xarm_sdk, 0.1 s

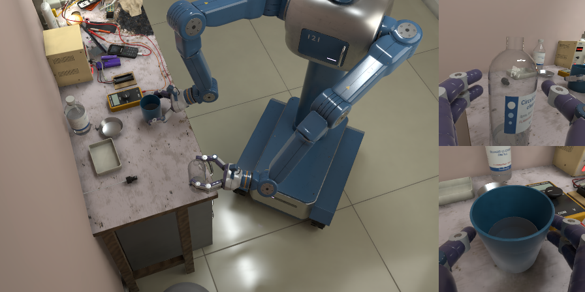R 457 -516 47, 46 -79 -42, -86 -50 0, 93, tips 0 -56 146, 12 55 147, -12 54 146. L 650 -227 111, 27 -96 6, -96 -27 0, 76, tips 0 48 145, 12 -46 147, -12 -46 147. Camera 1338 167 1507, -49 -22 -84, -43 90 1
right.set_servo_cartesian([456.7, -515.8, 47.1, 179.7, -65.2, -59.5])
right.set_gripper_position(630)
right.move_thumb(0.0, -56.0, 145.6)
right.move_index(11.5, 54.7, 146.9)
right.move_middle(-11.5, 54.4, 146.4)
left.set_servo_cartesian([649.7, -227.1, 111.0, 1.9, -86.6, 103.8])
left.set_gripper_position(515)
left.move_thumb(0.0, 47.5, 145.4)
left.move_index(11.5, -46.0, 146.5)
left.move_middle(-11.5, -46.0, 146.5)

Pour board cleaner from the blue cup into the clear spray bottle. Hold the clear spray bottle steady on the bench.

right.set_servo_cartesian([456.7, -515.8, 47.0, 179.7, -65.2, -59.6])
right.set_gripper_position(556)
right.move_thumb(0.0, -49.0, 145.5)
right.move_index(11.5, 50.6, 146.9)
right.move_middle(-11.5, 48.3, 146.4)
left.set_servo_cartesian([649.9, -227.2, 110.9, 2.3, -86.6, 103.4])
left.set_gripper_position(454)
left.move_thumb(0.0, 42.5, 145.4)
left.move_index(11.5, -41.0, 146.5)
left.move_middle(-11.5, -41.0, 146.5)
